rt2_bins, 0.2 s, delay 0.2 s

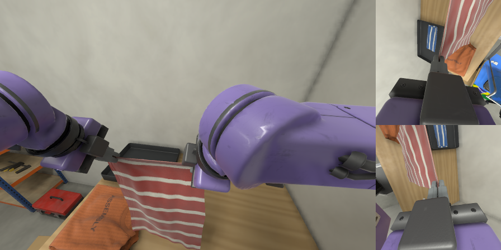R 349 -23 1335, 54 17 -82, 84 -14 53, 6. L 379 198 1338, 52 -9 -85, -83 14 -53, 2. Base. Head 0 30. Camera 141 -1 1572, 87 0 -50, 0 -100 0

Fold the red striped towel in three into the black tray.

0 128 128 128 128 128 128 242 128 128 128 128 128 128 255 150 129 150 128 128
